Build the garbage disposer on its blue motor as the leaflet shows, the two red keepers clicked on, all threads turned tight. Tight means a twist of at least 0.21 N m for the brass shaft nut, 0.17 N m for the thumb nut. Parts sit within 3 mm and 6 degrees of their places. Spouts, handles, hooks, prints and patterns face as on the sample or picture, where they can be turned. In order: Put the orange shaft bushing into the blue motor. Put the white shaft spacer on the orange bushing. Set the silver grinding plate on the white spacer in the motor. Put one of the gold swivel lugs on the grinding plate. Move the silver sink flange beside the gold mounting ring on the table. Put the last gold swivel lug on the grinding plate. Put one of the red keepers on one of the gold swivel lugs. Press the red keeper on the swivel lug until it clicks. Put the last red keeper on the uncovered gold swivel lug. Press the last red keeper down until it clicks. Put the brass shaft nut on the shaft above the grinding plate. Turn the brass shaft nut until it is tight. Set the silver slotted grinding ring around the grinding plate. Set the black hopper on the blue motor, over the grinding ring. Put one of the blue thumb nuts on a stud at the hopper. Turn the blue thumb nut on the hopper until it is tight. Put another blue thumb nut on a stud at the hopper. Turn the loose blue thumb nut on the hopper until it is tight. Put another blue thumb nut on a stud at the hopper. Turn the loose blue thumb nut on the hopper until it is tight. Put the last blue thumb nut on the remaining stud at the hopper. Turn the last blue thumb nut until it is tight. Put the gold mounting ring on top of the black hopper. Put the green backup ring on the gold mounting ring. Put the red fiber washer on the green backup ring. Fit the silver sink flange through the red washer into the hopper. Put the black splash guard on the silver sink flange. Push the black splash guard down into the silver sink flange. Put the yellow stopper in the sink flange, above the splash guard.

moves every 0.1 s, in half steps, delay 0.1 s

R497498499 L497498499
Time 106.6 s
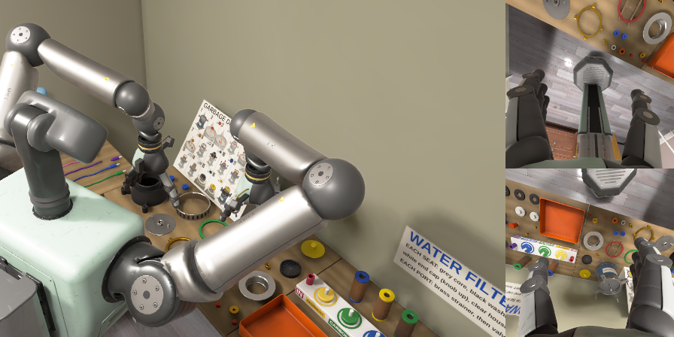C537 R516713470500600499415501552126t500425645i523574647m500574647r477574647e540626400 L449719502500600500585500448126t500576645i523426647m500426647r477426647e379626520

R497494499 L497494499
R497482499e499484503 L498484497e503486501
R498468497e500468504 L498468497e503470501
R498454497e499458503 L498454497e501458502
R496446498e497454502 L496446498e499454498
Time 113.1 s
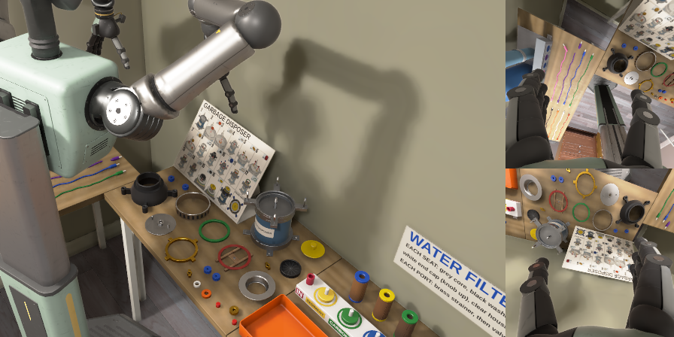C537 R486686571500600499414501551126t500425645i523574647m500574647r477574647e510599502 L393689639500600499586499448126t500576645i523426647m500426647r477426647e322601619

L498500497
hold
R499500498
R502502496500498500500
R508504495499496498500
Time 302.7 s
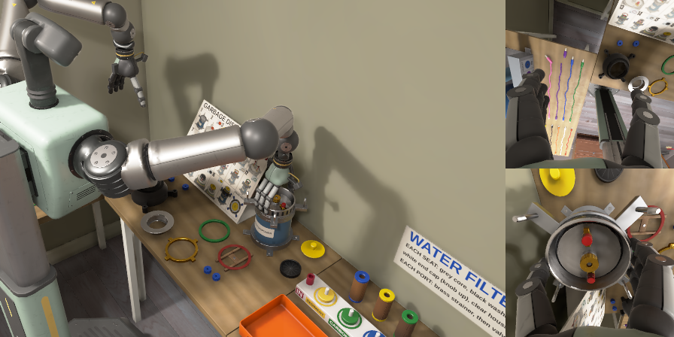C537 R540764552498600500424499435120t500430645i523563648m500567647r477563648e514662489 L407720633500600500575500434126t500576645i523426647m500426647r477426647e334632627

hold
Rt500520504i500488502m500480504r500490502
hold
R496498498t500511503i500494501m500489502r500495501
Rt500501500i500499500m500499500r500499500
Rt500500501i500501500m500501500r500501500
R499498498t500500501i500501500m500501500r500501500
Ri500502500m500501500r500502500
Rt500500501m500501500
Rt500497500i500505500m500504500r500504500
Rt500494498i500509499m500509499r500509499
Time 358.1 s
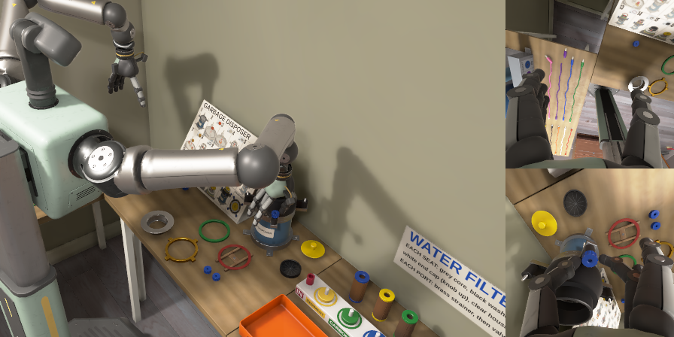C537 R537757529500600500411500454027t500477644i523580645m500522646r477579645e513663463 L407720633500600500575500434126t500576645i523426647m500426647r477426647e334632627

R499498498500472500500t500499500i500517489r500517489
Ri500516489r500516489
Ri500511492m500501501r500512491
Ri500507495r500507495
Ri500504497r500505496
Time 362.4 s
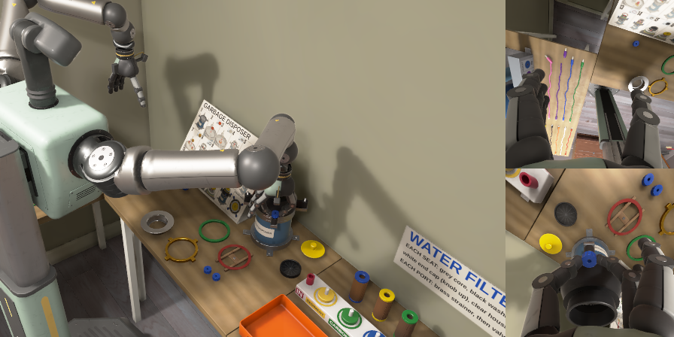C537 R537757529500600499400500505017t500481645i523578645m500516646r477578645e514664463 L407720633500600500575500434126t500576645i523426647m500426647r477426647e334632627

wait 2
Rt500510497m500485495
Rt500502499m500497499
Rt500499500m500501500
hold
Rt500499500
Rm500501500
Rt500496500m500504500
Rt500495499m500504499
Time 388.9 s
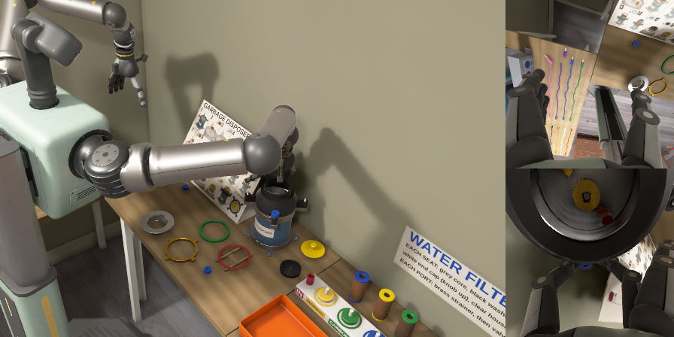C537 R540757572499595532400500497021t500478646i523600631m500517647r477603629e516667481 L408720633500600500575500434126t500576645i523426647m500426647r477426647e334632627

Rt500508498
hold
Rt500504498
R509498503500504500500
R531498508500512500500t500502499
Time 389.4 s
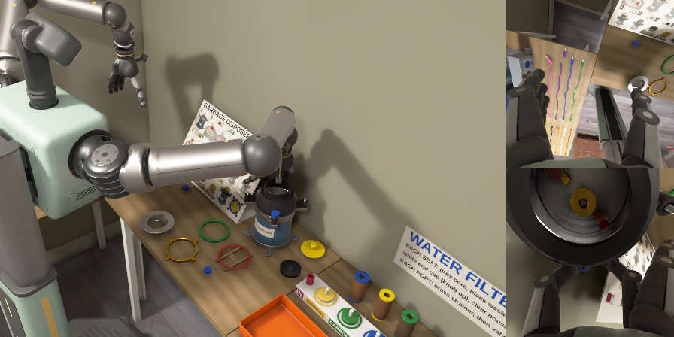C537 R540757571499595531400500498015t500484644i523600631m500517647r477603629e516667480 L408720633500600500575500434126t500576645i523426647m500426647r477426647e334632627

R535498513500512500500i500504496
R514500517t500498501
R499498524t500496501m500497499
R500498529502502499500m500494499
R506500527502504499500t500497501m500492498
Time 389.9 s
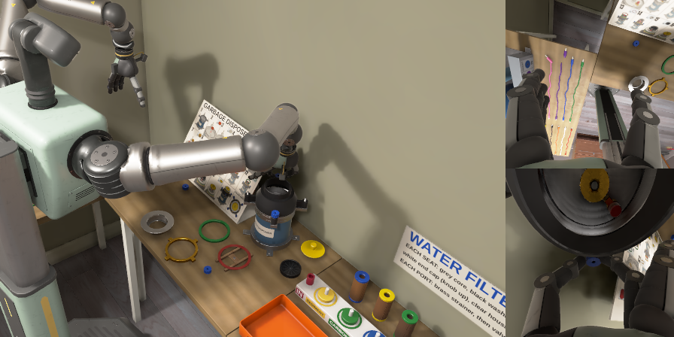C537 R544757575501595531400500504021t500484644i523600631m500523648r477603629e516668485 L407720633500600500575500434126t500576645i523426647m500426647r477426647e334632627

R512498523500508500500t500501500i500502498e496496531
R500498512500500500500t500505499i500499500m500488496r500497502e497494521
R471498500502480499500t500508497i500496503m500484494r500493506
R464498488502478499500t500498501i500504496m500498500r500501499
R483496480500492500500i500508493
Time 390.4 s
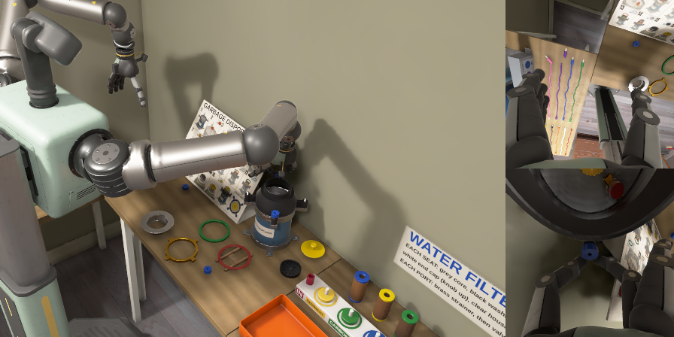C537 R542757579499595532400500498008t500486644i523595636m500511644r477599632e515667489 L407720634500600500575500434126t500576645i523426647m500426647r477426647e334632627

R494498473498502501500t500497501m500506503
R496500467m500503501
R490502466t500503499i500503498
R482500471t500506498
R495500482500504500500t500507498
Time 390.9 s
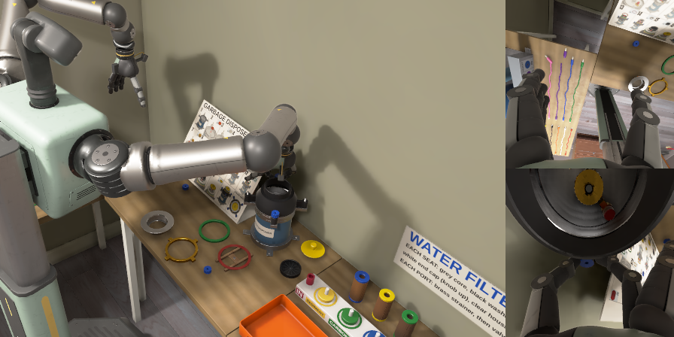C537 R541757573499595531400500497022t500477646i523603629m500516647r477603629e516667483 L408720633500600500575500434126t500576645i523426647m500426647r477426647e334632627

R525498498500512500500t500508498
R533498510500514500500t500506498
R514500517t500501500
R499500524t500499500
R500498529m500495499
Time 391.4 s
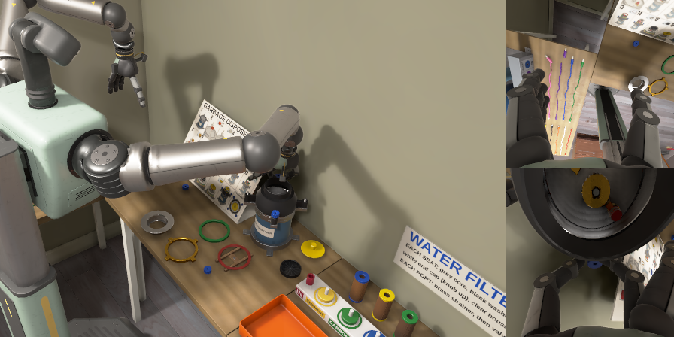C537 R544757573501595531400499504020t500483644i523603629m500521647r477603629e516668483 L407720633500600500575500434126t500576645i523426647m500426647r477426647e334632627

R507498529499504498500m500492499
R512500523500506500500m500490498
R496498512500498500500m500489497
R460498500502482499500m500490497
R450496489502478499500m500492497e500492488
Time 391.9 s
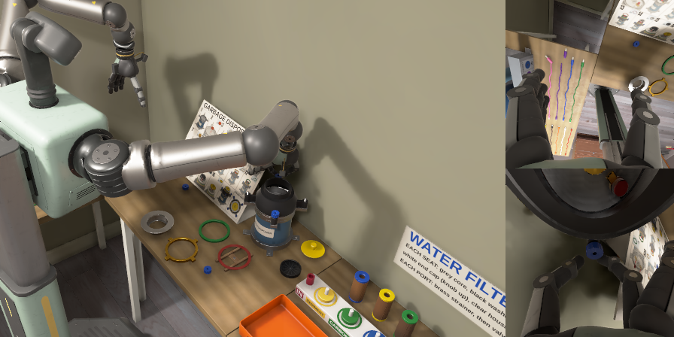C537 R544757580500595531400499503016t500482645i523603629m500516646r477603629e515668490 L407720634500600500575500434126t500576645i523426647m500426647r477426647e334632627

R475496480500492500500m500500501
R493500474498502501500m500503501
R494502466t500508498m500504501
R487500461t500510497
R479500464t500514497
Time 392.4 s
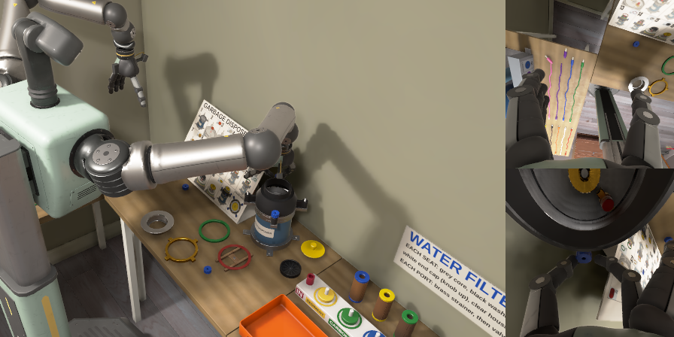C537 R540757576499595532400500497025t500472647i523603629m500515646r477603629e516667484 L408720634500600500575500434126t500576645i523426647m500426647r477426647e334632627

R499500479500504500500t500516496
R542498499500512500500t500516496
R554498513498514501500t500511496
R526500521t500499500m500501500
R506500527t500495502m500496500
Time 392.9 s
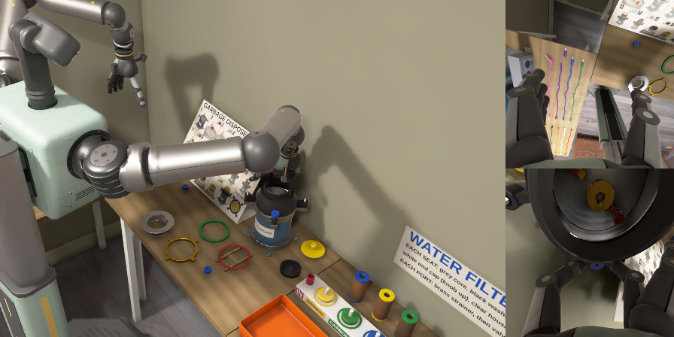C537 R546757572500595530400499504017t500488643i523603629m500523647r477603629e516668483 L407720633500600500575500434126t500576645i523426647m500426647r477426647e334632627

R503500534t500494502m500492499
R508498535503504498500m500488498
R515498531502508499500m500484497
R496498517501500497500m500481496
R452500500501482497500t500499500m500482495
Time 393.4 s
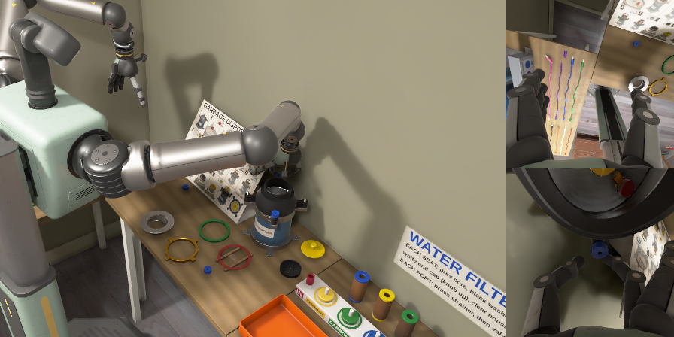C537 R547757580501595531400499506022t500483645i523603629m500522648r477603629e515668490 L407720634500600500575500434126t500576645i523426647m500426647r477426647e334632627

R439496487502478499500m500488496e501492483
R469494477500492500500m500497499e500492486
R492498472500502500500m500505502
R494500466498504501500t500508498m500508503
R489500462t500510497m500507502
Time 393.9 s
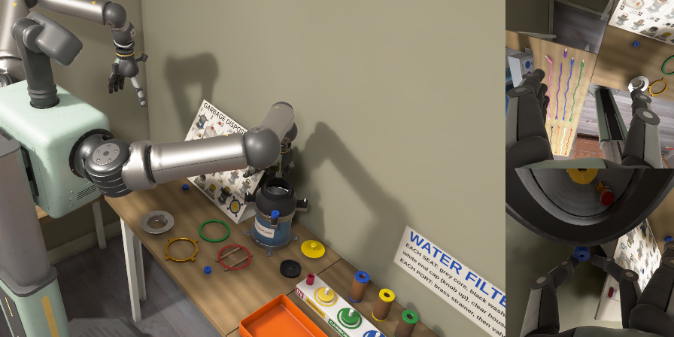C537 R540757578499595532400501496020t500474647i523603629m500511645r477603629e516667486 L407720634500600500575500434126t500576645i523426647m500426647r477426647e334632627

R483502459t500513497
R479502464t500517495
Rt500521494
Rt500519494
Rt500510497
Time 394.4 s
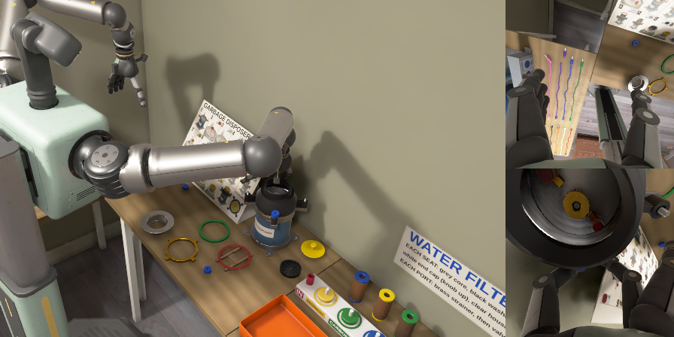C537 R537757570499595532400500497014t500484644i523603629m500516647r477603629e516667479 L407720632500600500575500434126t500576645i523426647m500426647r477426647e334632627

Rt500498501
R500500500t500493503
Rt500491503
R501498497t500490503
R503498501t500490503
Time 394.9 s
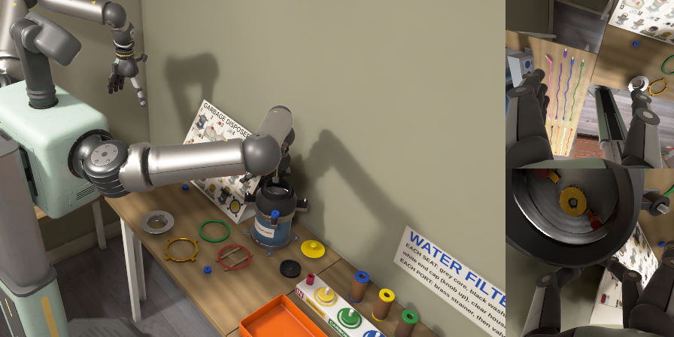C537 R537757571499595531400499497011t500488643i523603629m500516647r477603629e516667480 L407720633500600500575500434126t500576645i523426647m500426647r477426647e334632627

Rt500490503
Rt500490503
Rt500489504
R507498503t500488504
R523498502502504499500t500487504
R540500503502508499500t500486504
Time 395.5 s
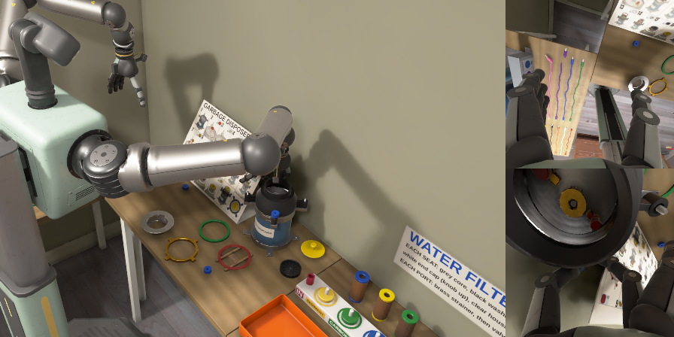C537 R537757571498595531400499498013t500486644i523603629m500516647r477603629e516667480 L407720633500600500575500434126t500576645i523426647m500426647r477426647e334632627

R533498507
Rt500498500
Rt500505498
Rt500507498
Rt500506498
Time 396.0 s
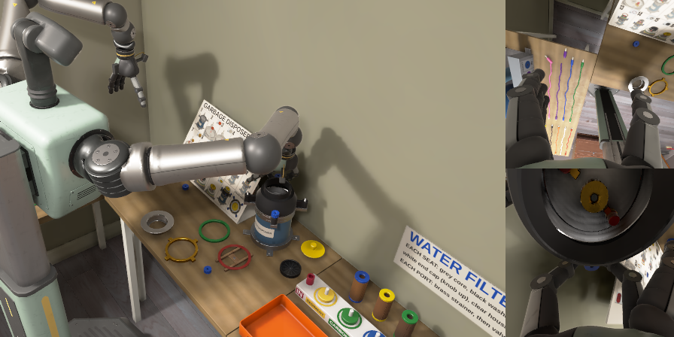C537 R543757572500595531400499501022t500477646i523603629m500516647r477603629e516668482 L408720634500600500575500434126t500576645i523426647m500426647r477426647e334632627

Rt500504499
hold
R497500499
R496498498
hold
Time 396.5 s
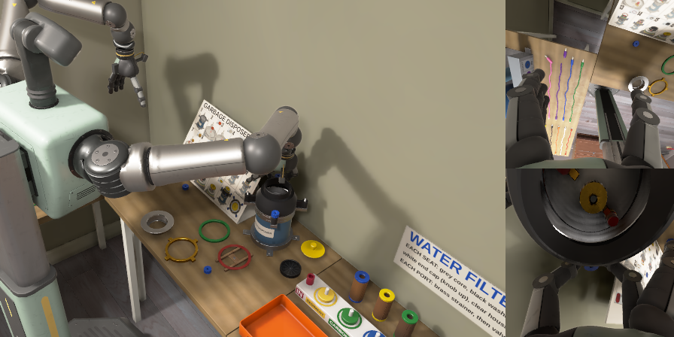C537 R543757572500595531400500501018t500481645i523603629m500516647r477603629e516668482 L408720634500600500575500434126t500576645i523426647m500426647r477426647e334632627

hold
hold
Rt500497500m500504500
Rt500494500m500506500
hold
hold
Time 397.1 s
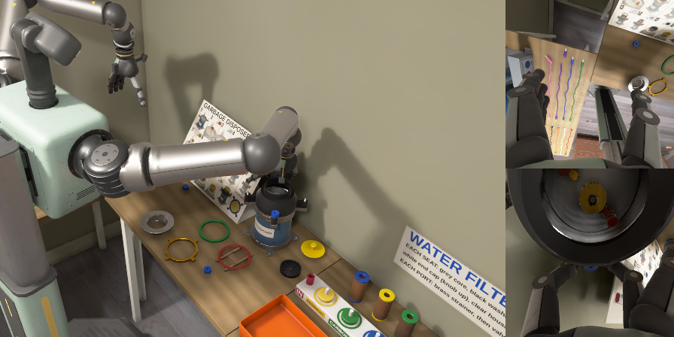C537 R543757572500595531400500501022t500479645i523603629m500519647r477603629e516668481 L407720633500600500575500434126t500576645i523426647m500426647r477426647e334632627

hold
hold
R498498508
R496498524
R497498525498492501500
R500498514497478507500
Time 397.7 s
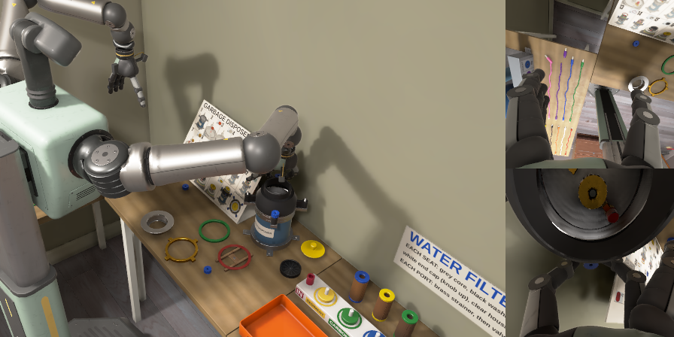C537 R542757575499595531400499500029t500476645i523603629m500522647r477603629e516668486 L407720633500600500575500434126t500576645i523426647m500426647r477426647e334632627

R500498504495470510500
R500498500495466510500
R500498500497466509500
R502498499495466510500
R499498498497474509500
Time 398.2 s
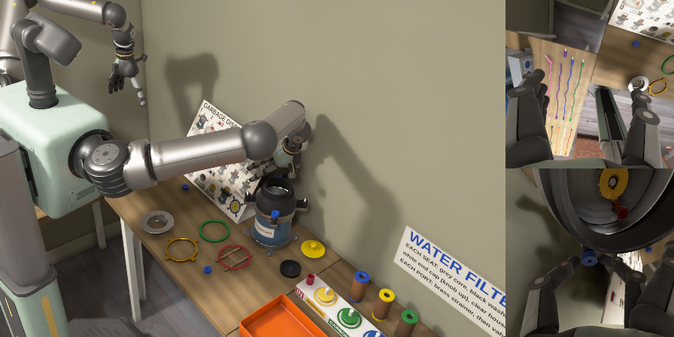C537 R543757576483595524405490472029t500475645i523603629m500522647r477603629e513667499 L407720633500600500575500434126t500576645i523426647m500426647r477426647e334632627

R497498499499486503500
R496498498500496500500
hold
hold
R499500498t500504500m500496500
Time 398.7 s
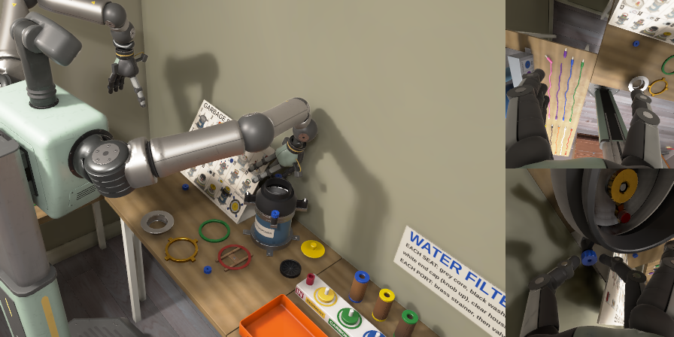C537 R543757576477595521408486463029t500475645i523603629m500522647r477603629e513666502 L407720633500600500575500434126t500576645i523426647m500426647r477426647e334632627

Rt500505500m500495500
Rt500505500m500495500
Rt500505500m500495500
Rt500503500m500499500
Rt500508497i500497503m500486495r500497502
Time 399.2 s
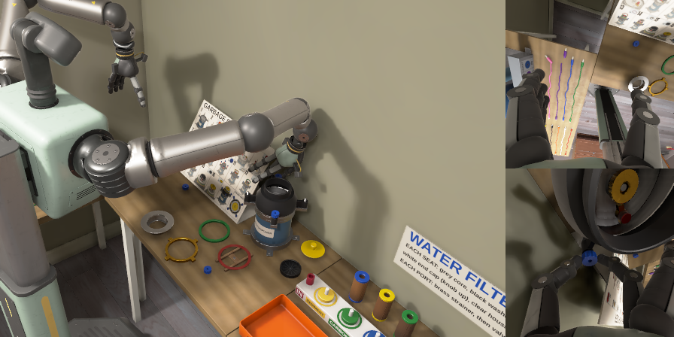C537 R543757576477595521408487463021t500480645i523603629m500518647r477603629e513667502 L407720633500600500575500434126t500576645i523426647m500426647r477426647e334632627

Rt500516493i500494505m500475488r500494505
Rt500520491i500494505m500469484r500494505
Rt500518492i500494505m500472486r500494505
Rt500519492i500494505m500471486r500494505
Ri500493505r500493505
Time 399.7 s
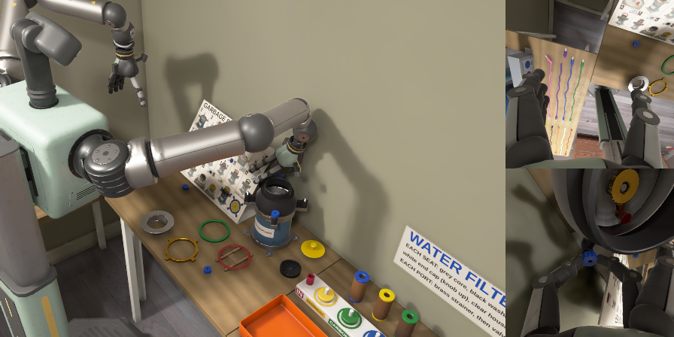C537 R543758576478595521408487463017t500482644i523596634m500517646r477596635e513667502 L407720633500600500575500434126t500576645i523426647m500426647r477426647e334632627

Ri500493505r500493504
R498496497500508500500i500493504r500493504
R498496497500524500500i500493504r500493504
R496496498500534500500t500518492i500494504r500493504
R498494497500538500500i500493503r500493504
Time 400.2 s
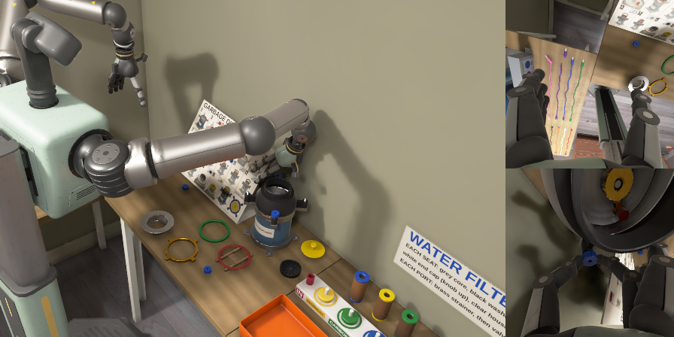C537 R543758576480595524404487474017t500482644i523586641m500517646r477586641e513667499 L407720634500600500575500434126t500576645i523426647m500426647r477426647e334632627

R498496497500538500500
R496496498500538500500i500498501r500496502
R497494499501532502500i500497501r500497501
R497498499500498500500
hold
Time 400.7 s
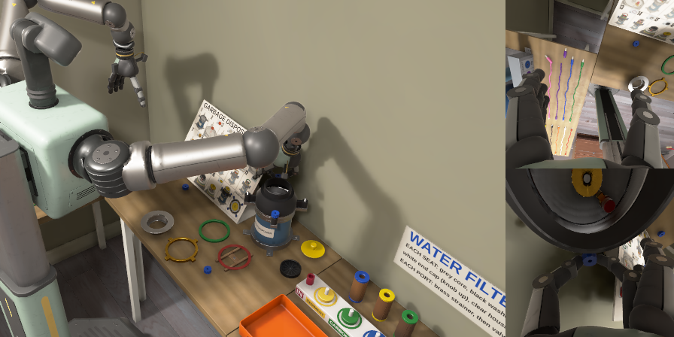C537 R543758576488595529401487502017t500482644i523580644m500517646r477578645e515670491 L407720633500600500575500434126t500576645i523426647m500426647r477426647e334632627

hold
hold
hold
R499496498500486500500t500516494m500474488
R499494498500474500500t500507498m500488496
R499496498500470500500t500499500m500499500
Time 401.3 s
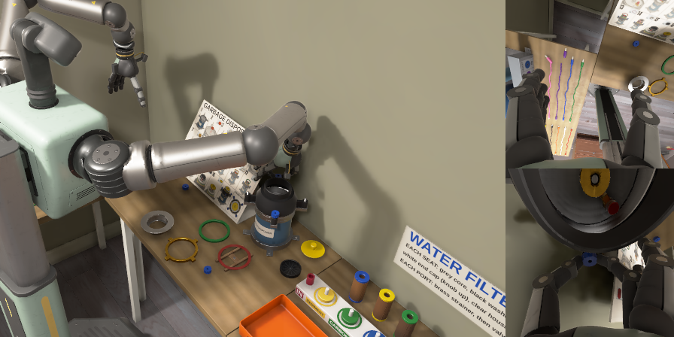C537 R543757576485595527401487492017t500482644i523577645m500517646r477578645e515669493 L407720633500600500575500434126t500576645i523426647m500426647r477426647e334632627

R497496499500470500500m500501500
R497496499500470500500t500499500
R497498499500474500500m500500499
R497498499500484500500t500498499i500502499m500501499r500502499
Rt500496499m500503499
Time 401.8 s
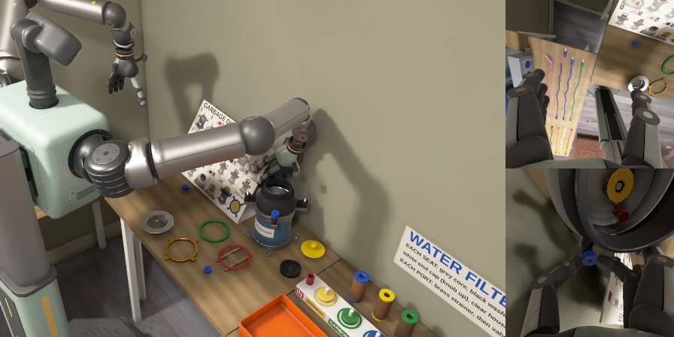C537 R543757576478595522407487466022t500480645i523577645m500519647r477578645e513667501 L407720633500600500575500434126t500576645i523426647m500426647r477426647e334632627

Rm500503499
Rt500498500
Rt500500501i500524485m500499500r500523485
Rt500503501m500497501
Rr500519487
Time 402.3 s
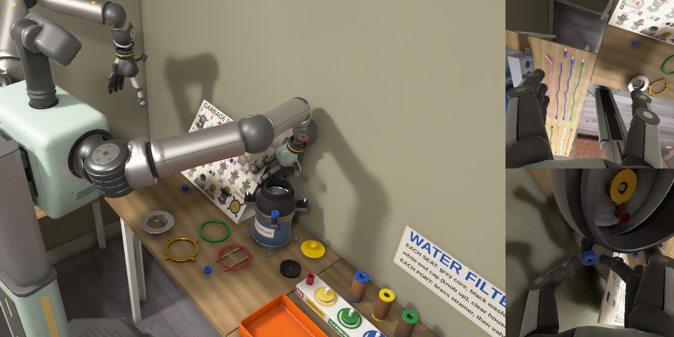C537 R543757576478595521408486464028t500476644i523584642m500522646r477584642e513667502 L407720633500600500575500434126t500576645i523426647m500426647r477426647e334632627

Rt500504500m500496500
Rt500505500m500495500
Rt500501500m500498500
Rt500508497i500499501m500486495r500498502
Rt500517493i500496504m500474488r500495504
Rt500522490i500492506m500467482r500493506
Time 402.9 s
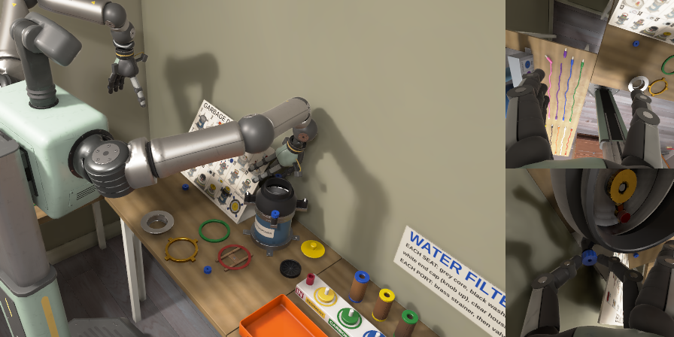C537 R543757576478595521408486464020t500480645i523602630m500518647r477602630e513667502 L407720633500600500575500434126t500576645i523426647m500426647r477426647e334632627

Ri500493506r500494505
Rt500522490i500494505m500467482r500494505
Ri500493505r500494505
R498496497500502500500r500493505
R498498497500514500500
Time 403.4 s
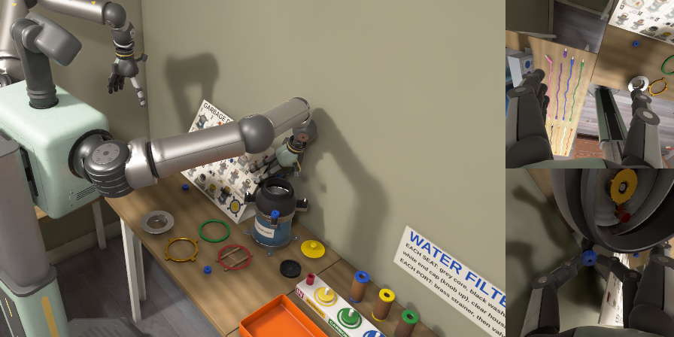C537 R543757576478595521408487464018t500481644i523591638m500517646r477593637e513667502 L407720633500600500575500434126t500576645i523426647m500426647r477426647e334632627

R498498497500528500500i500496503
R498496497500536500500i500495503r500498501
R498496497500538500500i500496502r500498501
R496496498500538500500i500500499r500498501
R496496498500538500500i500499500r500497502
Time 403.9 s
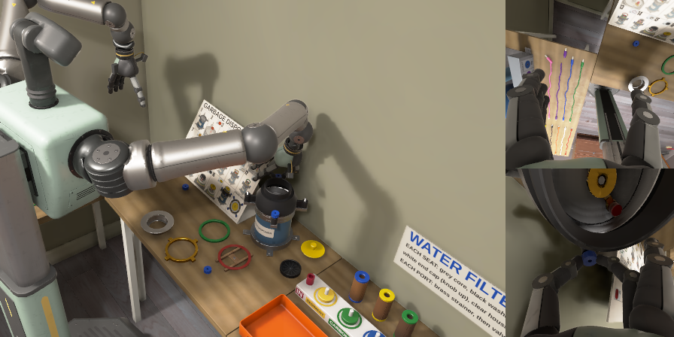C537 R543757576485595527401487491017t500482644i523584642m500517646r477587641e515669495 L407720633500600500575500434126t500576645i523426647m500426647r477426647e334632627

R497496499501538502500i500496502r500496502
R497496499501534502500i500494503
R499496498500522500500
R497498499500500500500i500496502r500498501
Ri500497501r500497501
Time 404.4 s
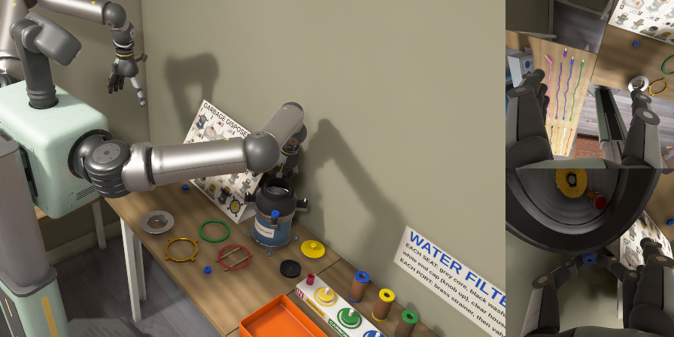C537 R543757576492595530402487516017t500482644i523580644m500517646r477583643e516671488 L407720633500600500575500434126t500576645i523426647m500426647r477426647e334632627

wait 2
Rr500497501
Rt500520491m500469484
Rt500510496m500484494r500499500
Rt500499500m500499500r500502499
Rm500501500
hold
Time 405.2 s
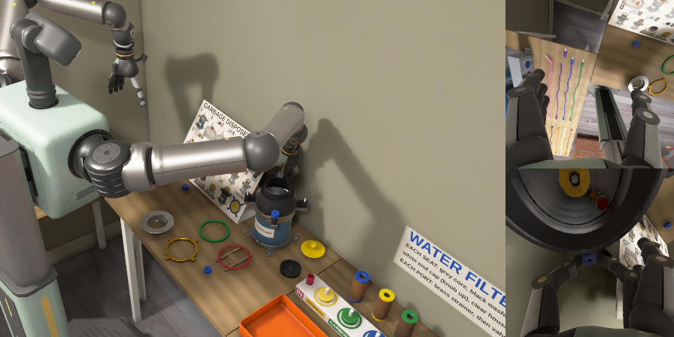C537 R543757576491595530402486513020t500480644i523577645m500518646r477579644e516671489 L407720633500600500575500434126t500576645i523426647m500426647r477426647e334632627

Rt500500499
Rt500499500m500501500
Rt500497500m500502500
Rm500502500
hold
Ri500510495m500502500r500509495
Rt500499500i500514492r500516491
Ri500514492r500516490
Ri500513491r500513491
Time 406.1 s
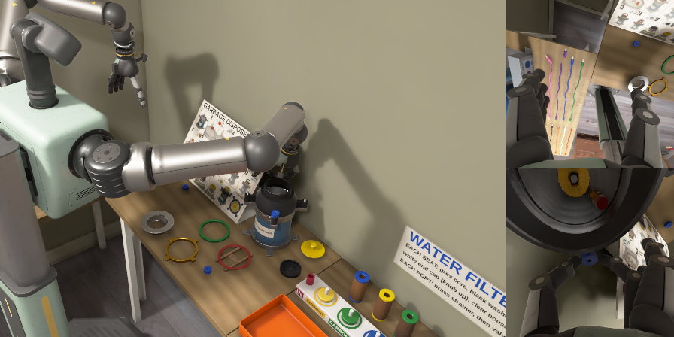C537 R543757576491595530402486514027t500477644i523585642m500522646r477587640e516671489 L407720633500600500575500434126t500576645i523426647m500426647r477426647e334632627

Ri500510493m500501500r500508493
Rt500499500i500508494r500506495
R499488498t500495500i500505496m500504500
R498472497i500504497
R493452493499494498500i500503498
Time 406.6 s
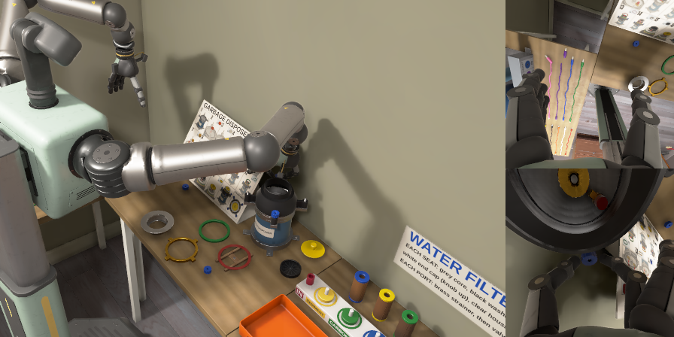C537 R543757576491595530402486514030t500475644i523599632m500523646r477602630e516671489 L407720633500600500575500434126t500576645i523426647m500426647r477426647e334632627

R486438483497484499500i500502498
R474430467496474498500
R465422453495468496500
R458422446492464495500e487442475
R452426440492464495500e482434471
